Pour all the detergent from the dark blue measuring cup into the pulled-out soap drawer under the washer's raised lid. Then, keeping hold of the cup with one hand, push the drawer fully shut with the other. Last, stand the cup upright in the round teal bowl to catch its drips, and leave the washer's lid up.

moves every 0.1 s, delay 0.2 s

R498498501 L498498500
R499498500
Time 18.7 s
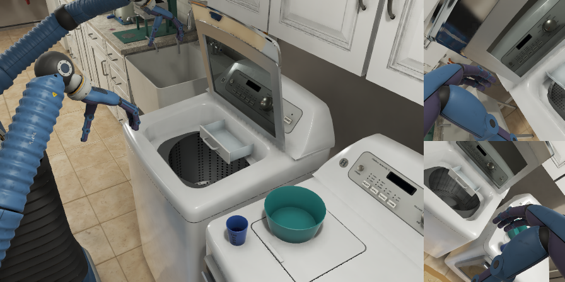C535 R428647470500600500585500552116t515473639i523611642m506611642r489611637e375668366 L451641630500600500414500448116t515527639i523389642m506389642r489389637e333633682

R501499500500499499500
R503500500499497499500
R507502499499494498500e498503499
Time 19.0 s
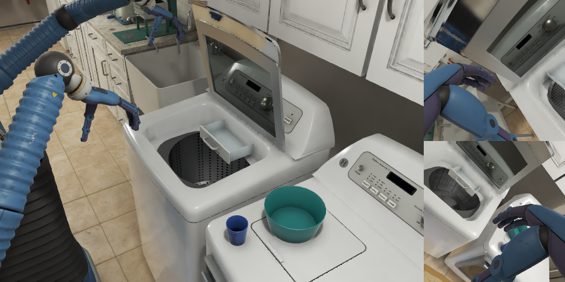C535 R428647470500600500585500552116t515473639i523611642m506611642r489611637e375668366 L451641630500600500414500448116t515527639i523389642m506389642r489389637e333633682

R511504498498492497500
R515506496498490496500e492503496
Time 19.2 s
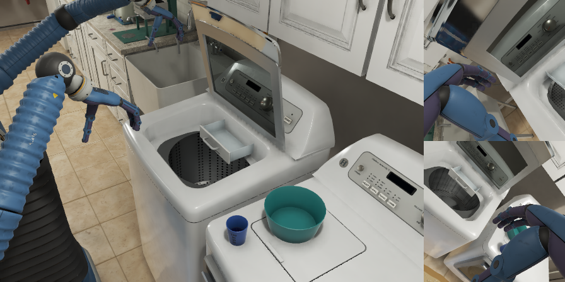C535 R429647469501600499584500554116t515473639i523611642m506611642r489611637e374668365 L451641630500600500414500448116t515527639i523389642m506389642r489389637e333633682

R518509495498488496500e492504496
R521511494498486495500e492506496 L498498501
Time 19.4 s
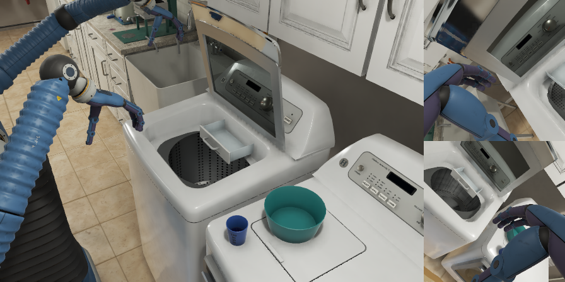C535 R432649469503600498581499558116t515473639i523611642m506611642r489612637e374669365 L451641630500600500414500448116t515527639i523389642m506389642r489389637e333633682

R525513492497485493500e491508495
R528516490497484491500e489508495
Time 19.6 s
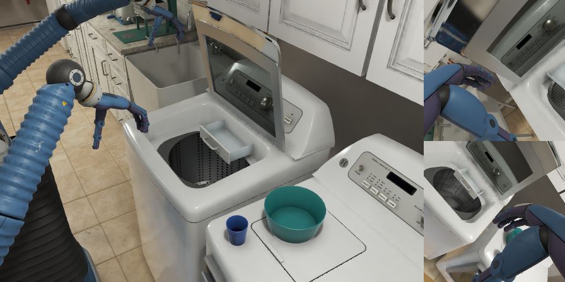C535 R435650468505600498577498563116t515473639i523611642m506611642r489612637e372670364 L451641630500600500414500448116t515527639i523389642m506389642r489389637e333633682

R531518489497484490500e488509494
R533520487497484489500e490512495
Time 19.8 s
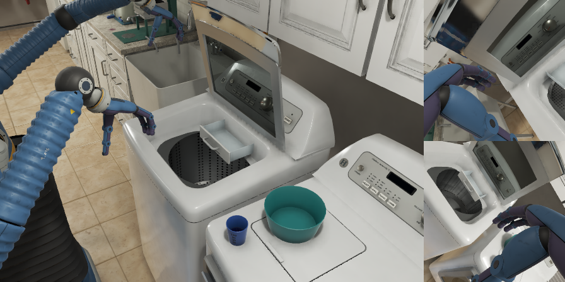C535 R442654466510599496568496573116t515473639i523611642m506611642r489612637e371671364 L451641630500600500414500448116t515527639i523389642m506389642r489389637e333633682

R534524486497484488500e489512495
R536526484496484487500e490515495
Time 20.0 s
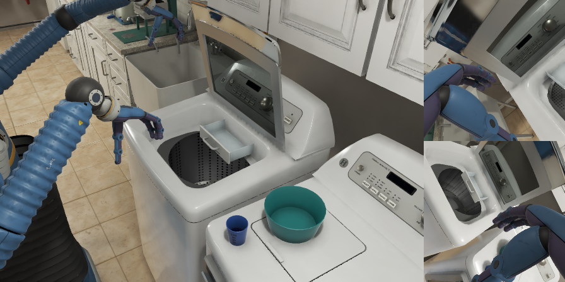C535 R447657464516599496561494579116t515473639i523611642m506611642r489612637e369673363 L451642630500600500414500448116t515527639i523389642m506389642r489389637e333633682

R536528483496484486500e491515496
R536529483496485485500e491516496
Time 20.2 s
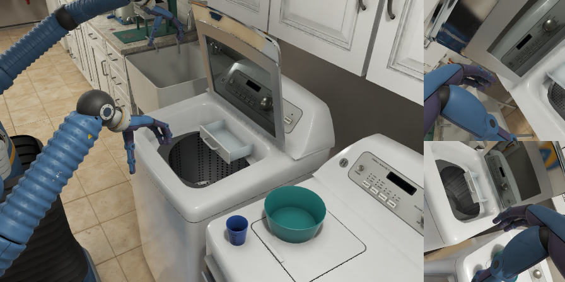C535 R457663461526596496548490587116t515473639i523611642m506611642r489612637e367676362 L451642630500600500414500448116t515527639i523389642m506389642r489389637e333633682

R534530483496487484500e490517496
R533531483496488484500e492519497
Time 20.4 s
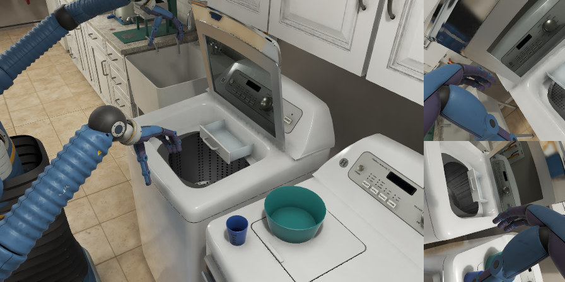C535 R464668458533594497539489592116t515473639i523611642m506611642r489612637e365679361 L451641630500600500414500448116t515527639i523389642m506389642r489389637e333633682

R531532484495489485500e495519498
R529531485495490485500e495517498
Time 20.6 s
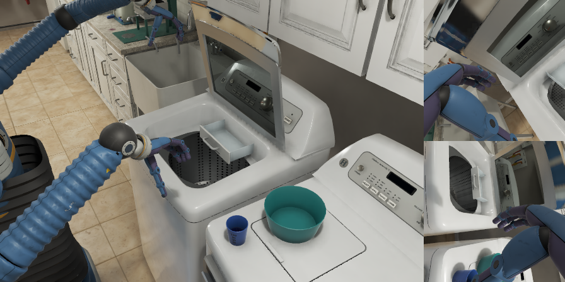C535 R472674454544590499528488595116t515473639i523611642m506611642r489612637e363682360 L451641630500600500414500448116t515527639i523389642m506389642r489389637e333633682

R525529486495492486500e495516499 Le504501497
R522528488496493487500e496515500
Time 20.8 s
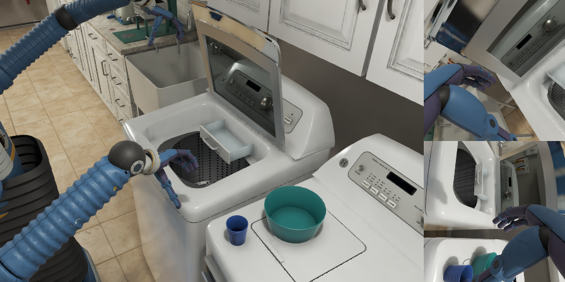C535 R482683450556583501516489598116t515473639i523611642m506611642r489612637e362686360 L451641630500600500414500448116t515527639i523389642m506389642r489389637e333633682

R519524490496494488500e498514501
R515522491496495490500e499512501
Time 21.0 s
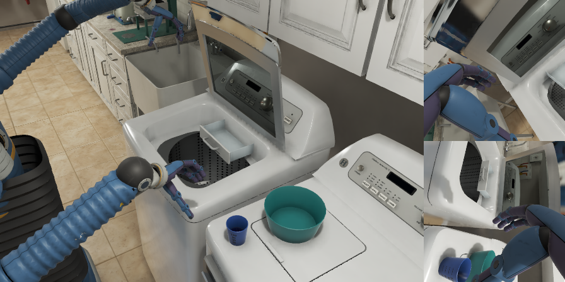C535 R488689447564577502509491599116t515473639i523611642m506611642r489612637e360690359 L451642630500600500414500448116t515527639i523389642m506389642r489389637e333633682

R512517493496496492500e498510500
R508515494497497494500e500509501
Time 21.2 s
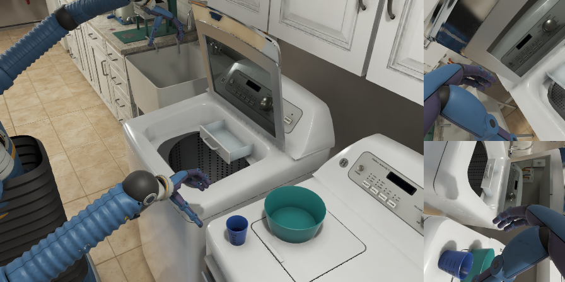C535 R493695445570571503503493600116t515473639i523611642m506611642r489612637e359693359 L451642630500600500414500448116t515527639i523389642m506389642r489389637e333633682

R506508497498498495500
R502504498
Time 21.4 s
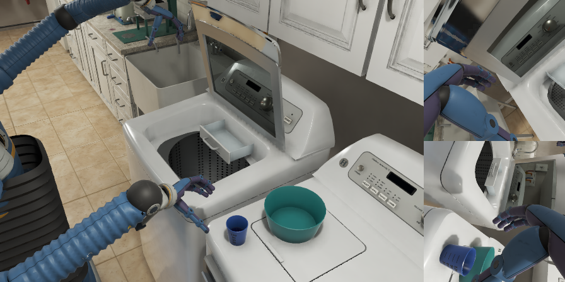C535 R496699443574567503500496600116t515473639i523611642m506611642r489612637e359695359 L451642630500600500414500448116t515527639i523389642m506389642r489389637e333633682

R500500500
hold
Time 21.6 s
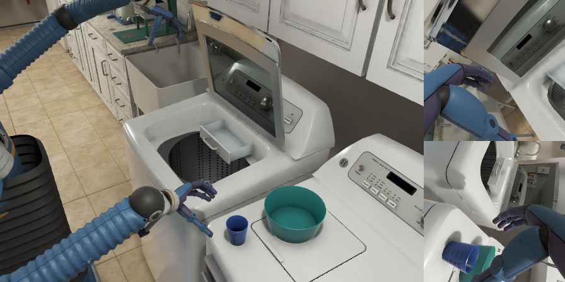C535 R498701442576564503498497600116t515473639i523611642m506611642r489612637e358697359 L451641630500600500414500448116t515527639i523389642m506389642r489389637e333633682

hold
hold
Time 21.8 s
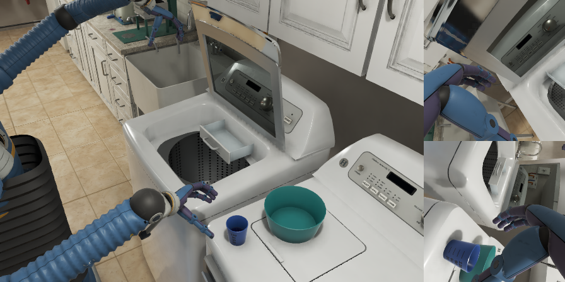C535 R498702442577564503498498600116t515473639i523611642m506611642r489612637e358697359 L451641630500600500414500448116t515527639i523389642m506389642r489389637e333633682

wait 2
R497496501
R497495501
hold
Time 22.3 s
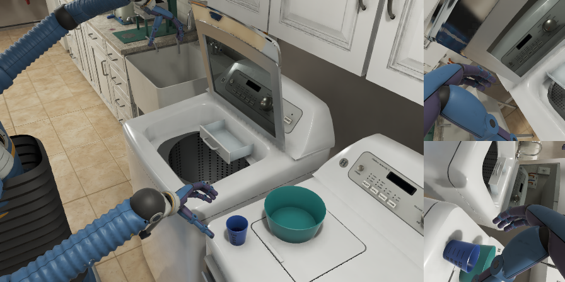C535 R498702442577564503498498600116t515473639i523611642m506611642r489612637e358697359 L451641630500600500414500448116t515527639i523389642m506389642r489389637e333633682

hold
R499499500
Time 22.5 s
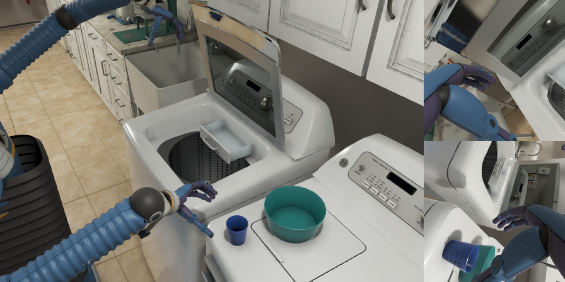C535 R498701442577564503498498600116t515473639i523611642m506611642r489612637e358697359 L451641630500600500414500448116t515527639i523389642m506389642r489389637e333633682

R505504500t500503501i500496500m500496500r500496500
R513510501t500506502i500493500m500493500r500493500
R522517502t500509502i500490500m500490500r500490500
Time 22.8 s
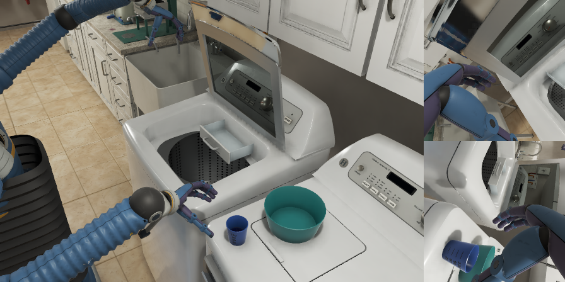C535 R498701442577564503498498600116t515473639i523611642m506611642r489612637e358697359 L451641630500600500414500448116t515527639i523389642m506389642r489389637e333633682

R528521501t500510501i500490500m500490500r500490500
R527522501t500509503i500490500m500489500r500489500
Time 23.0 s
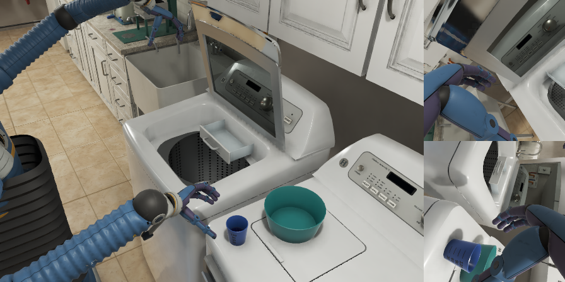C535 R501704442577564503498497600115t515476640i523607642m506607642r490608637e360696360 L451641630500600500414500448116t515527639i523389642m506389642r489389637e333633682

R523518501t500507503i500495500m500490500r500490500
R517513501t500506500i500495500m500495500r500495500e516499506
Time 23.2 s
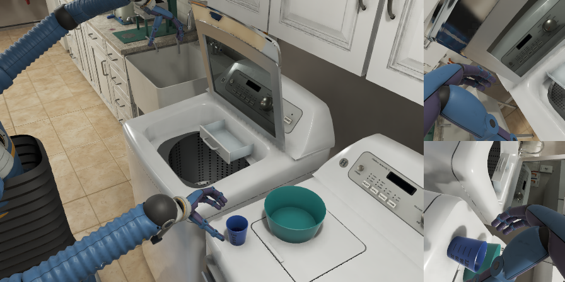C535 R507709443577564503498498600102t515483641i523600642m506600642r490601637e364694361 L451641630500600500414500448116t515527639i523389642m506389642r489389637e333633682

R513509501t500506498i500495500m500495500r500495500
R510507501i500495500m500495500r500495500
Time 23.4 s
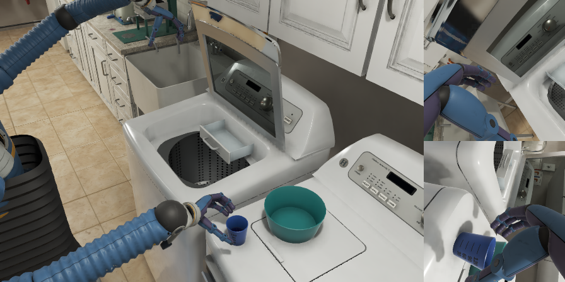C535 R512713443576564503498497600091t515487643i523595642m506593642r490594637e368693362 L452642630500600500414500448116t515527639i523389642m506389642r489389637e333633682

R509506501i500495500m500495500r500495500
R504503500i500495500m500495500r500495500
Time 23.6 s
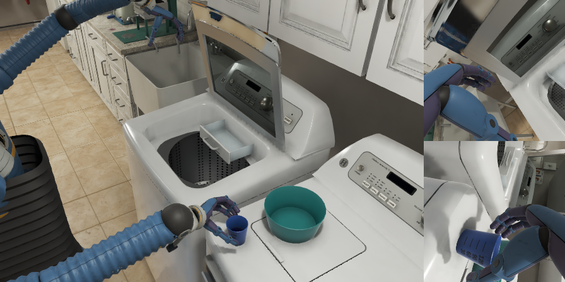C535 R516716443577564503498497600084t515492642i523592642m506591642r490591637e370693363 L451642630500600500414500448116t515527639i523389642m506389642r489389637e333633682

Rt500504499i500495500m500495500r500495500
Rt500505501i500495500m500495500r500495500
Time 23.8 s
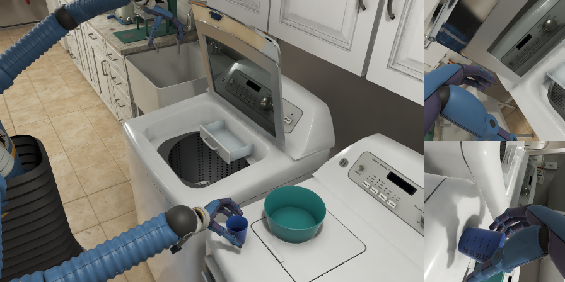C535 R517717443577564503498498600084t515490644i523590642m506588642r490588637e372693364 L451641630500600500414500448116t515527639i523389642m506389642r489389637e333633682

Rt500505501i500495500m500495500r500495500
R499497501t499500500i500495500m500495500r500495500
